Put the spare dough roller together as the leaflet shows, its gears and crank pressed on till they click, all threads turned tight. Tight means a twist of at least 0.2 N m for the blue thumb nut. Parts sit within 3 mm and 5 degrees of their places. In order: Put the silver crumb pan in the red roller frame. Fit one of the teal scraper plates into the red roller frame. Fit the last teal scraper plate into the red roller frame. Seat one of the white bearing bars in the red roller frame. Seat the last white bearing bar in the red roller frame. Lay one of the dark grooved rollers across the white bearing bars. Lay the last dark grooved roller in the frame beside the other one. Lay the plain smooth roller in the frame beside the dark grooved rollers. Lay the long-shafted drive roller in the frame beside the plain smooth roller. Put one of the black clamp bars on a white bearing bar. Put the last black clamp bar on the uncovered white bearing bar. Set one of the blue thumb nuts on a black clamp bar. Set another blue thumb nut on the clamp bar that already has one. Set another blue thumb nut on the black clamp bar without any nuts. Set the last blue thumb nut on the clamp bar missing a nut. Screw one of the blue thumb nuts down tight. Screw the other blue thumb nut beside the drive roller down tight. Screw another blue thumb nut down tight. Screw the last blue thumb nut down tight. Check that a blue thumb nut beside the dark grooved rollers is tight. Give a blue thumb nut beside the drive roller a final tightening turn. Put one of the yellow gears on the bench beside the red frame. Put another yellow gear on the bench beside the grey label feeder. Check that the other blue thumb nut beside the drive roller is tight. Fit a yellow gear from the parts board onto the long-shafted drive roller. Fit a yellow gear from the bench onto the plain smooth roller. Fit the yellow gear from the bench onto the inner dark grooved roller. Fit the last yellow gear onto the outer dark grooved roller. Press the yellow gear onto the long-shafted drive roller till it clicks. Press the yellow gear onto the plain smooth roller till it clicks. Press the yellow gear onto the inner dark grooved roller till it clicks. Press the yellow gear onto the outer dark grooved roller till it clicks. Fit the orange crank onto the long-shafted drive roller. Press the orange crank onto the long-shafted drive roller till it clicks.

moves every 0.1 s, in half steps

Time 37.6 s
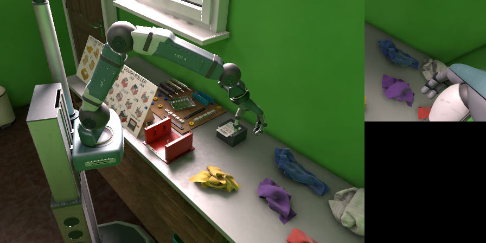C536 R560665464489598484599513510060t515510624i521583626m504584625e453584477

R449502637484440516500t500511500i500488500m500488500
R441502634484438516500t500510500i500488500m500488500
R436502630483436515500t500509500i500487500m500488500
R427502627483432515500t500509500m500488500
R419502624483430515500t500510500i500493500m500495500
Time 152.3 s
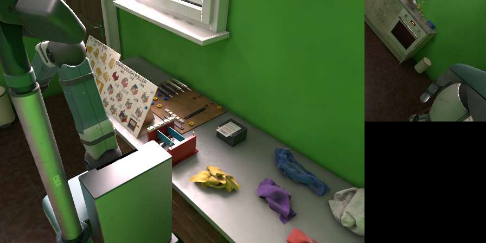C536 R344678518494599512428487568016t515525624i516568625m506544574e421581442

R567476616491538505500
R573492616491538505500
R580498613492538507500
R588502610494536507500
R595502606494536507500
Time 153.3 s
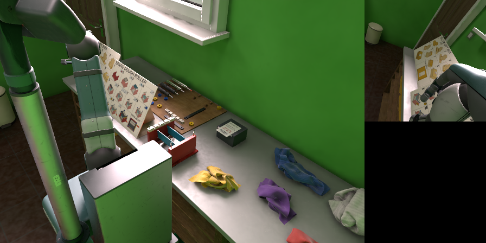C536 R385673570486599503485495599016t515525624i516568625m506544574e426589464

R620502575496534508500
R622502570496534508500
R624502563496532508500
R626502558496532508500
R628502553498532507500
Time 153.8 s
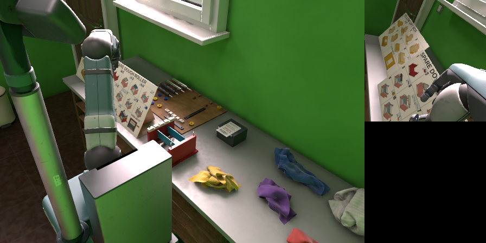C536 R418673590479598504519500598016t515525624i516568625m506544574e434595475

R629500548498532507500
R631500541498532507500
R633502536498530507500
R635502531498530507500
R636504526498530507500
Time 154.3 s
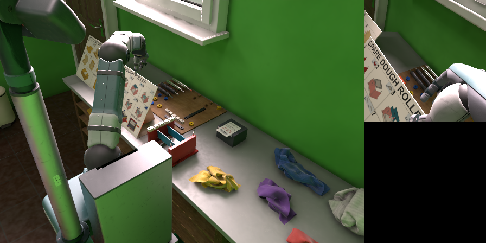C536 R450673600474596509545504589016t515525624i516568625m506544574e445602483

R635510520501530508500
R633520514501530508500
R627538508501530508500
R619558505501528508500
R601582501500524506500
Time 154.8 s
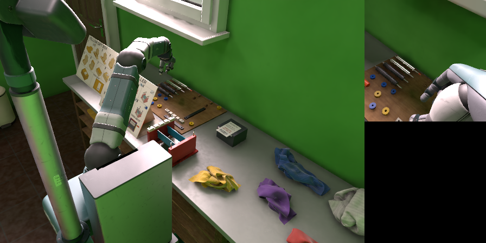C536 R480679604471594515565508576016t515525624i516568625m506544574e457612489

R578602499500520506500
R551618498500514506500
R527628498501510504500
R510632498501506504500
R503632497501506504500
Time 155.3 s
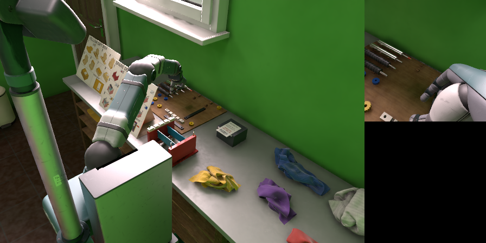C536 R494711604468593519575512565016t515525624i516568625m506544574e464626496

R502630499501506504500
R502624499
R502602499501504502500
R501574497
R501538497
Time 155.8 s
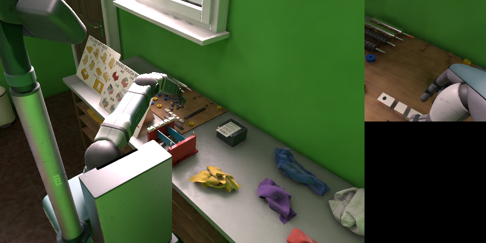C536 R494739604466592521577514563016t515525624i516568625m506544574e466643501

R502512499500500500500
R500500500
hold
R500502500
R500514500
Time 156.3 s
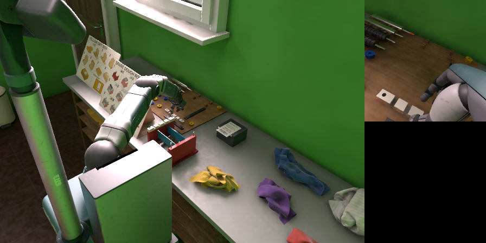C536 R494741604466592521577514563016t515525624i516568625m506544574e466644501

R500528500
R498534501
R498532501
R500520500
hold
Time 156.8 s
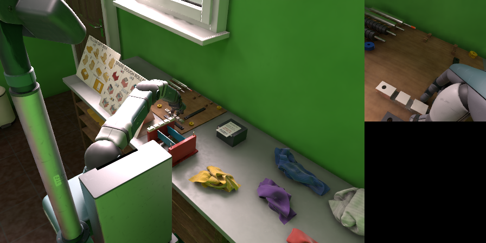C536 R494748604466592521577514563015t515525624i516568625m506544574e467650502

hold
Rt499505500i499497500
hold
Rt500505500
Rt500504500i500496500
Rt500504500
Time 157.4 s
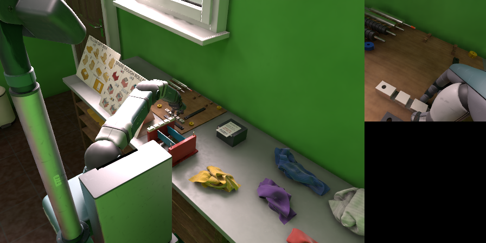C536 R494748604466592521577514563009t515531624i515565625m506544574e467650502

Rt500504500i500496500
Rt500501500i500499500
Rt501504499i501496499m500500499
R500498500t501506498i501494498m500500497
R502476499500502500500t501507498i501493498
R511450496t500505499i500496499m500500497
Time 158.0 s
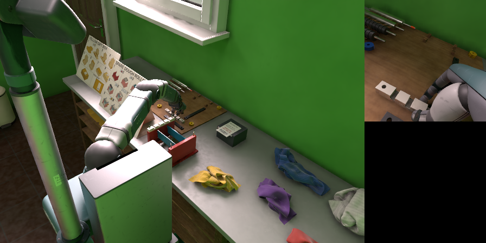C536 R494748604466592521577514563005t515533624i516562625m506544572e467649502

R540436481500508500500t500504499m500500497
R571434467500512500500m500500497
R590434456500516500500
R597432451500516500500
R598432447500516500500
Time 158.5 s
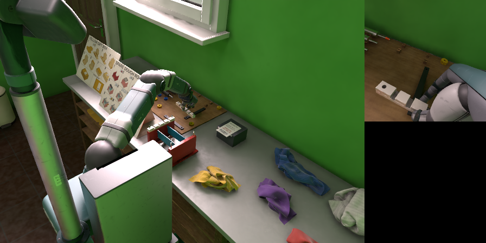C536 R509732597468592524582514555006t515533624i515563625m507544569e473634496

R596432443500516500500
R595434439500516500500
R592434438500516500500
R589434435500516500500
R583436437500516500500
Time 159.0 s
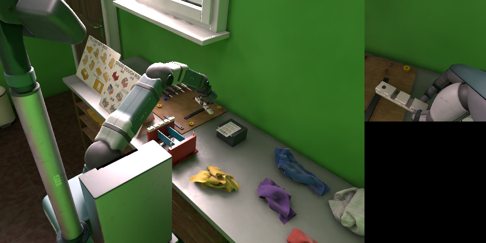C536 R533714583473592529590513542006t515533624i515563625m507544569e481622485

R568448447500512500500
R549462460498510501500
R526480478
hold
hold
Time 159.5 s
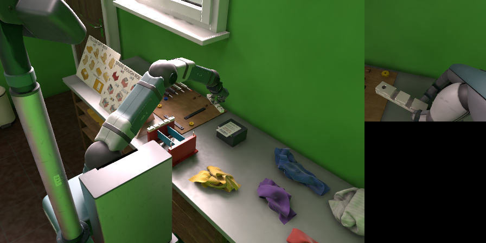C536 R546704573475592531593514534006t515533624i515563625m507544569e483617480

R502500499
hold
hold
B501500500
B506500500
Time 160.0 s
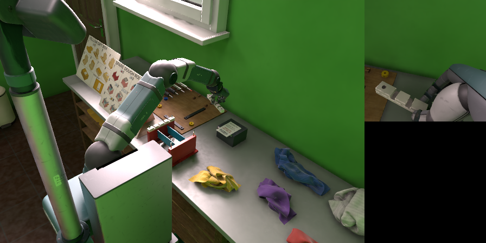C536 R546704573475592531593514534006t515533624i515563625m507544569e483618480

B514500500
B522500500
B528500500
B535500501
B542500501
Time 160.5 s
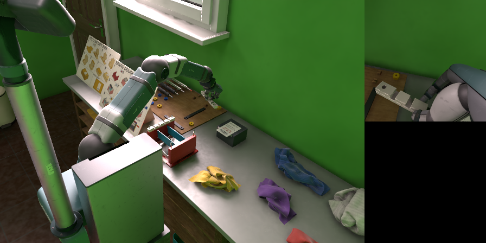C536 R538704583475592531593514534006t515533624i515563625m507544569e476618489

B548500501
R497500503 B553500500
B558500501
B563500501
B567500501
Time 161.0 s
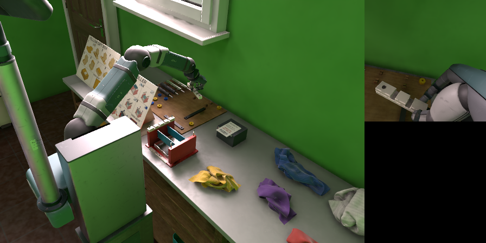C536 R521704604475592531593514535006t515533624i515563625m507544569e458618511

B571500501
B574500501
B575500501
B576500501
B576500501
